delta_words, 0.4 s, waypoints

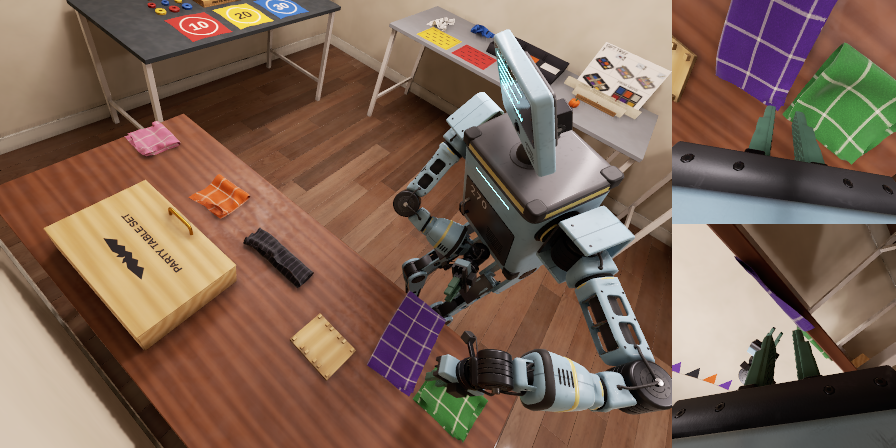R 565 984 566, -63 10 -77, 44 87 -24, 22. L 430 906 272, -21 96 17, 91 25 -32, 22. Base. Camera 1005, 15 76 63, 98 -19 0

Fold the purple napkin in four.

R right 0 tipaway 0 L right 0 tipaway 0 B499500505
